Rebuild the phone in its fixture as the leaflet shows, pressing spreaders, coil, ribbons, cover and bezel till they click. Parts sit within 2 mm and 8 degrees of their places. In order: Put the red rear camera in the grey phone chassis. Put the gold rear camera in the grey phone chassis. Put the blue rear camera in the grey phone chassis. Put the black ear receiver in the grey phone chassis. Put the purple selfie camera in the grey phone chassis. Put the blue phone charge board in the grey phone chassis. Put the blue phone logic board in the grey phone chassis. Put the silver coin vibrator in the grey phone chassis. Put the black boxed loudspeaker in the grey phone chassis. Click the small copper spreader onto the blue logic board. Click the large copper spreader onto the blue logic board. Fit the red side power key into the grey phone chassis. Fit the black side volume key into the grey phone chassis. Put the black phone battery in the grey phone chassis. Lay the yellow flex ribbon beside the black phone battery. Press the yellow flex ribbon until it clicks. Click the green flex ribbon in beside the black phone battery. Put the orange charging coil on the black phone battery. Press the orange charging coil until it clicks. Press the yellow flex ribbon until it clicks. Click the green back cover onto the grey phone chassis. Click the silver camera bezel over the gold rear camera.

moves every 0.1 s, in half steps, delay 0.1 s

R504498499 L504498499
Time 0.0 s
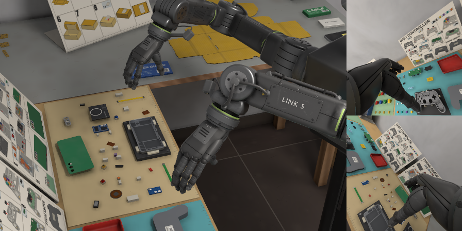C538 R482702559500600500423500436080t513490603i518589604m503589605r489590602l476588586e542692626 L511684448500600500577500563080t513510603i518411604m503410605r489410602l476412586e598648432

E509502
E533506
E567512
E600518
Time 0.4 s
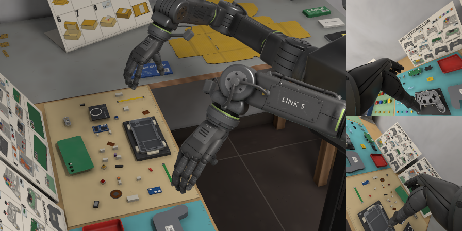C538 R482702559500600500423500436080t513490603i518589604m503589605r489590602l476588586e542692626 L511684448501600500577500563080t513510603i518411604m503410605r489410602l476412586e598648432

E623523
E633525
E627524
E606519
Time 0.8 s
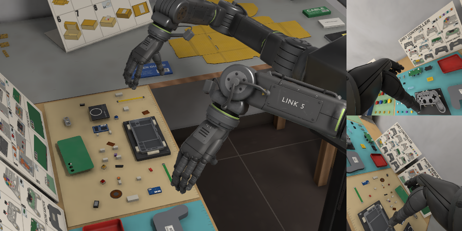C538 R482702559500600500423500436080t513490603i518589604m503589605r489590602l476588586e542692626 L511684448501600500577500563080t513510603i518411604m503410605r489410602l476412586e598648432

E572513
hold
hold
hold
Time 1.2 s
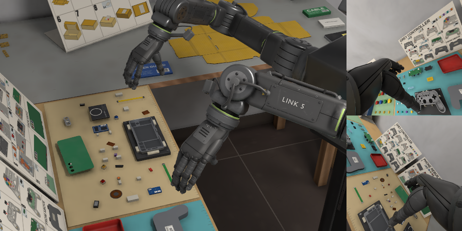C538 R482702559500600500423500436080t513490603i518589604m503589605r489590602l476588586e542692626 L511684448501600500577500563080t513510603i518411604m503410605r489410602l476412586e598648432

hold
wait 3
B500498499
B500492495
B500483490
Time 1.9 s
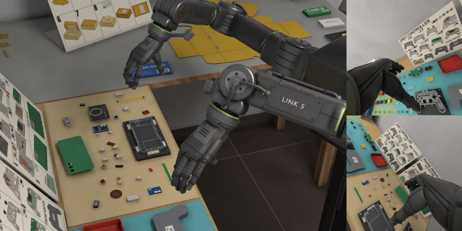C538 R482702560500600500423500437080t513490603i518589604m503589605r489590602l476588586e542692628 L510684449500600500577500563080t513510603i518411604m503410605r489410602l476412586e596648433

B500474485
B500467480
B500460476
B500454472
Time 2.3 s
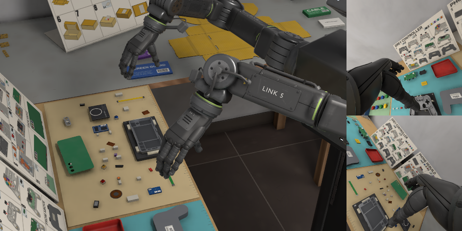C538 R476702576500600500420500441080t513490603i518589604m503589605r489590602l476588586e539692643 L499684464501600500581500559080t513510603i518411604m503410605r489410602l476412586e582648446

B499449469
B499445467
B499441465
B499440464
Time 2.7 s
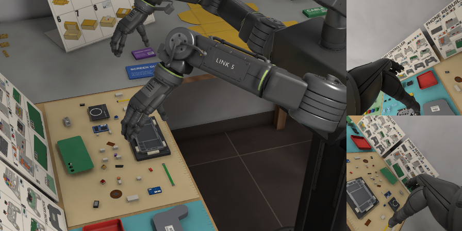C538 R468702608500600500414500448080t513490603i518589604m503589605r489590602l476588586e536692670 L479684494501600500586500551080t513510603i518411604m503410605r489410602l476412586e560648469

B499440464
B499440464
B499442465
B499446467
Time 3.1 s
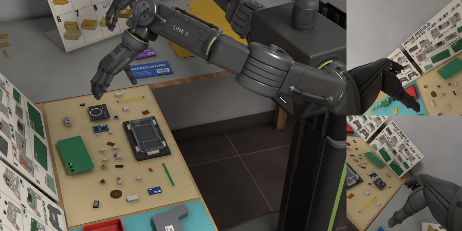C538 R461702646500600500409500458080t513490603i518589604m503589605r489590602l476588586e537692699 L461684531501600500591500542080t513510603i518411604m503410605r489410602l476412586e539648497

B500451470
B500456474
B500462478
B500470482
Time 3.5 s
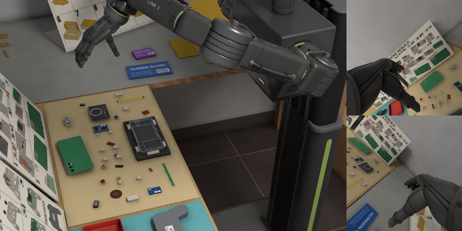C538 R459702676500600500406500466080t513490603i518589604m503589605r489590602l476588586e538692721 L449684562501600499594500534080t513510603i518411604m503410605r489410602l476412586e525648519

B500478486
B500486491
R504496495
hold
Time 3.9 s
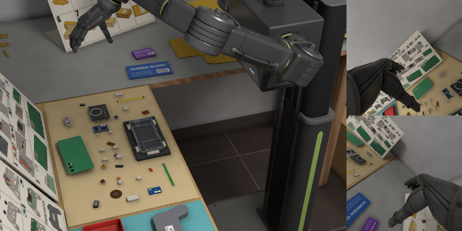C538 R460702689500600500405500469080t513490603i518589604m503589605r489590602l476588586e540692729 L445683575500600499595500530080t513510603i518411604m503410605r489410602l476412586e520648527

hold
R503494499 L503494499 B500500500
R503486503e500486500 L503484505e498486506
R503468505e500468500 L503466505e499468504
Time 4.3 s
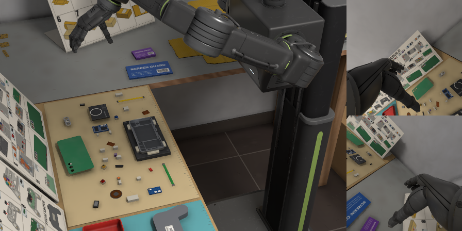C538 R460702688500600500405500469080t513490603i518589604m503589605r489590602l476588586e540691728 L445683574500600500595500530080t513510603i518411604m503410605r489410602l476412586e520648528

R502448501e498452499 L504448499e499454502
R503436497e494444500 L504436495e499448504
R504436495e494446500 L504438495e499448504
R503440497e496446499 L503442499e498448506
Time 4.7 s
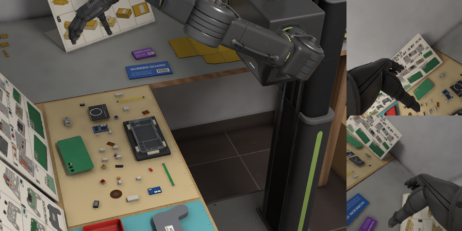C538 R460694688500600500405500469080t513490603i518589604m503589605r489590602l476588586e539683728 L445675575500600500595500530080t513510603i518411604m503410605r489410602l476412586e520640528

R503446499e498448499 L502448501e499448504
R503448499e498448499 L503448499e497448501
R504446499e500446500 L504446499e497446501
R505446497e500444500 L505446497e497446501
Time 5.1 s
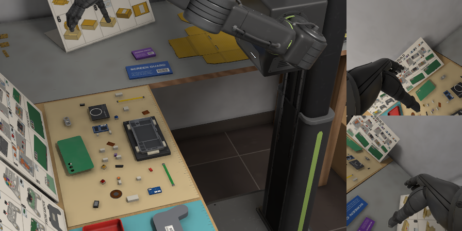C538 R459685688500600500405500469080t513490603i518589604m503589605r489590602l476588586e539675728 L445666575500600499595500530080t513510603i518411604m503410605r489410602l476412586e520631528

R503454497e504446501 L505454497e498450499
R503470499e504462501 L503470497e496466499
hold
L503496499
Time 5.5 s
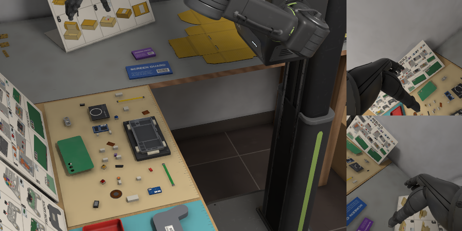C538 R460678688500600500405500469080t513490603i518589604m503589605r489590602l476588586e540668728 L445659575500600500595500530080t513510603i518411604m503410605r489410602l476412586e520624527

hold
hold
hold
hold
Ri499500500m500489500r500496501
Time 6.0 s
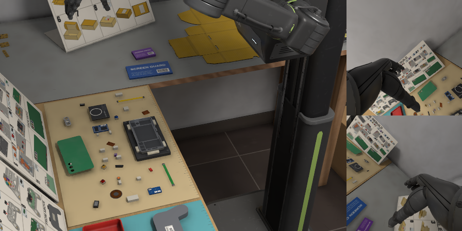C538 R459678688500600500405500469080t513490603i518589604m503589605r489590602l476588586e540668728 L445659575500600500595500530080t513510603i518411604m503410605r489410602l476412586e520624527

Ri497500500m500467492r500476499l501487505
Ri496500500m501453473r501450481l504461502
Ri496500500m502462461r502452459l506448481
Rm502482468r502473457l505462461
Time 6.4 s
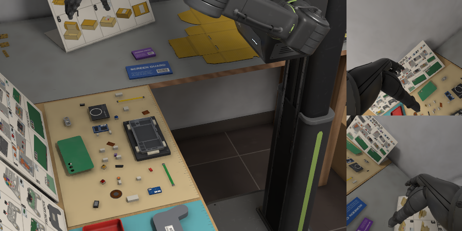C538 R459678688500600500405500469062t513490603i514589604m504541579r490540582l480547586e540668728 L445659575500600500595500530080t513510603i518411604m503410605r489410602l476412586e520624527

Rr501494474l502486467
Rm500499495l500499482
Rm500500498l500500496
Rr500500499l501500498
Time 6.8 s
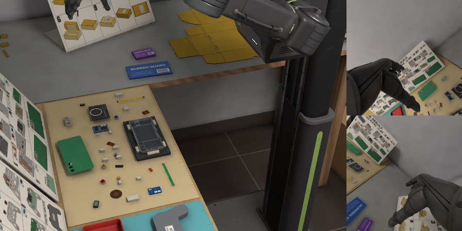C538 R459678688500600500405500469060t513489603i513589604m505537563r491534556l482532552e540668728 L445659575500600500595500530080t513510603i518411604m503410605r489410602l476412586e520624527

R503500497r500500499l501500499
R500504494
R497510489498500499500l500500499
R494516486e492512500
R491524481496498499500e488516498
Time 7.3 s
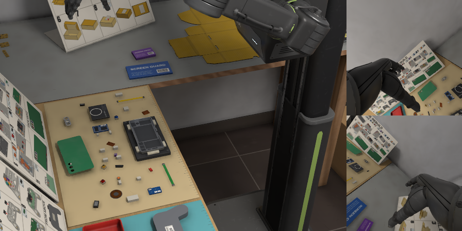C538 R459680687500600499405500469061t513489603i513589604m505537563r491534556l482532551e539668728 L445659575500600500595500530080t513510603i518411604m503410605r489410602l476412586e520624527

R489528474e484518497
R487534467496496499500e482518497
R487538462496496501500e481518494
R485542455496496501500e477520493
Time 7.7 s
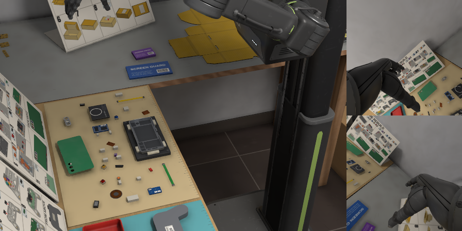C538 R456685682501600497405500468060t513489603i513589604m505537562r491534556l482532551e536671728 L445659575500600500595500530080t513510603i518411604m503410605r489410602l476412586e520625527

R484546449496494501500e473520492
R484548443496494501500e469520490
R486550437497492501500e468518490
R487550433497490501500e468516490
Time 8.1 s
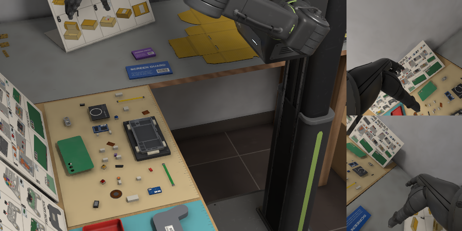C538 R453693674501600495406499465060t513489603i513589604m505537562r491534556l482532551e532674726 L445659575500600499595500530080t513510603i518411604m503410605r489410602l476412586e520624527

R491550428497488501500e466512489
R494550427499488502500e461510486
R498550426499488502500e462508486
R502550427501486504500e464504487
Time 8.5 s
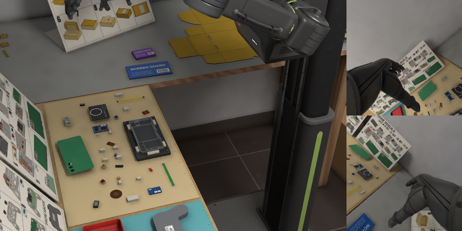C538 R451702662501600495409499458060t513489603i513589604m505537562r491534556l482532551e525676724 L445659575500600499595500530080t513510603i518411604m503410605r489410602l476412586e520624527

R505550430501486504500e466500487
R508550433501486504500e468498488
R513548439503486505500e470496489
R517548445503486505500e471492487
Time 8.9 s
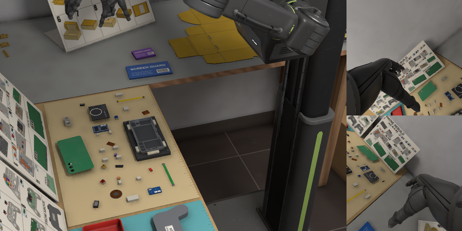C538 R452711651500600496413498451060t513489603i513589604m505537562r491534556l482532550e520675722 L445659575500600499595500530080t513510603i518411604m503410605r489410602l476412586e520624527

R521546452503486503500e476488490
R523546459503488503500e481488494
R525544466503488503500e483484495
R527544473503490503500e488484498
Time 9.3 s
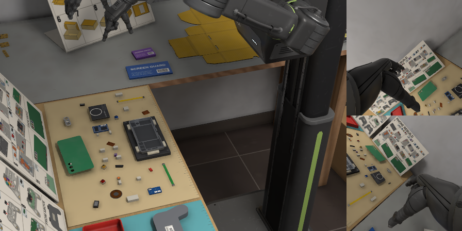C538 R455719644498600499416498445060t513489603i513589604m505537562r491534556l482532550e516673721 L445659575500600499595500530080t513510603i518411604m503410605r489410602l476412586e520624527

R531542480502490501500e490484497
R532540485503490499500e490484497
R533538489503492499500e496488501
R531534493503492499500e496490499
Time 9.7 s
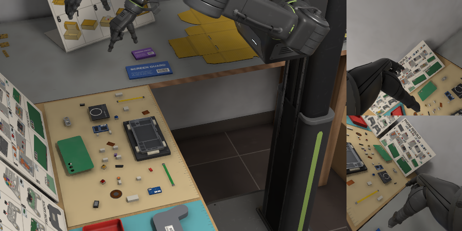C538 R460726641497600500420498441060t513489603i513589604m505537562r492534556l482532550e515670721 L445659575500600499595500530080t513510603i518411604m503410605r489410602l476412586e520624527

R532534498e499486504
R530530499501494498500
R529526501
R527524500499496497500
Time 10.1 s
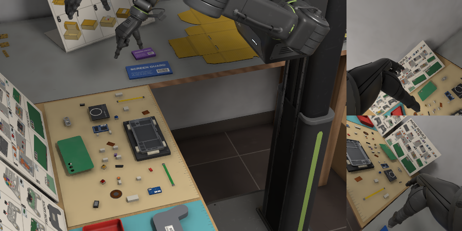C538 R464731641498600501422499438060t513489603i513589604m505537562r491534556l482532550e516668721 L445659575500600500595500530080t513510603i518411604m503410605r489410602l476412586e520624527

R525520501e501494503
R521516500499498497500e499494502
R519512500e499494502
R515510500501498498500e498498499
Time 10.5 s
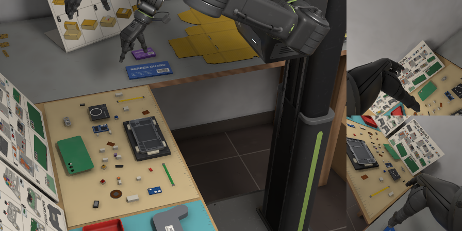C538 R467734641499600500422499437060t513489603i513589604m505537562r491534556l482532550e516667721 L445659575500600500595500530080t513510603i518411604m503410605r489410602l476412586e520624527

R511506499
hold
hold
R504500499
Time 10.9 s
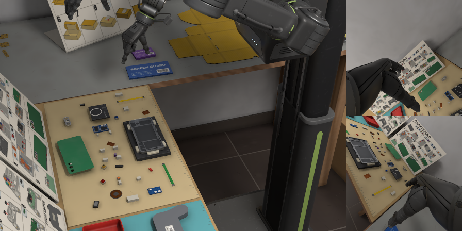C538 R469735642500600500423500436060t513489603i513589604m505537562r491534556l482532550e516667721 L445659575500600500595500530080t513510603i518411604m503410605r489410602l476412586e520624527

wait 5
R505498497
R505496497
hold
hold
hold
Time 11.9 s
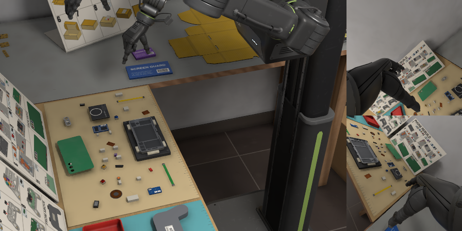C538 R469735642500600500423500436060t513489603i513589604m505537562r491534556l482532550e517667721 L445659575500600500595500530080t513510603i518411604m503410605r489410602l476412586e520624527

hold
Li499500500m500506500r500501500
Li498500500m500528495r500517501l501507503
Li496500500m501547477r501544490l503531505
Li496500500m502542464r502552464l506551488
Lm502522468r502535457l505544464
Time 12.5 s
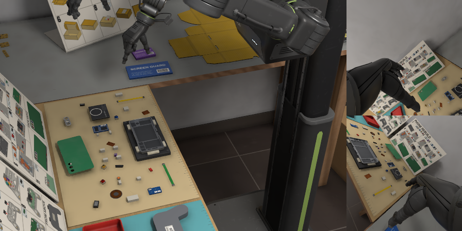C538 R469735642500600500423500436060t513489603i513589604m505537562r491534556l482532550e517667721 L445659575500600500595500530066t513510603i515411604m503451591r490444598l478434591e520624527

Lm501506482r501511467l504521461
Lm500502493l500502478
Lm500501495r500500496l500499493
Lm500500497r500500498
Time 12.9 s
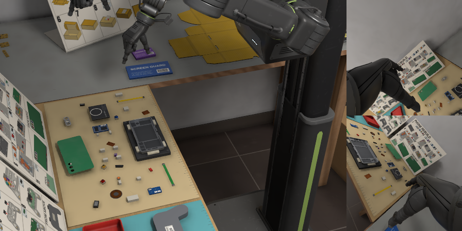C538 R469735642500600500423500436060t513489603i513589604m505537562r491534556l482532550e517667721 L445659575500600500595500530060t513511603i513412604m505464565r491466557l482467552e520624527

L502504492
L500516475502502501500l500500499
L497536449502506501500
L497562417504508499500
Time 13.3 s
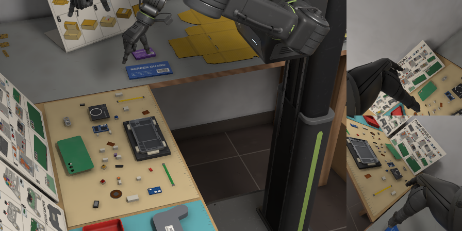C538 R469735642500600500423500436060t513489603i513589604m505537562r491534556l482532550e517667721 L445661573500600500595500530060t513511603i513412604m505463563r491467556l482467550e520626524

L501590389504510499500e518568401
L511616365504512499500e531590382
L529640352504516499500e552608367
L553660343504518499500e579620361
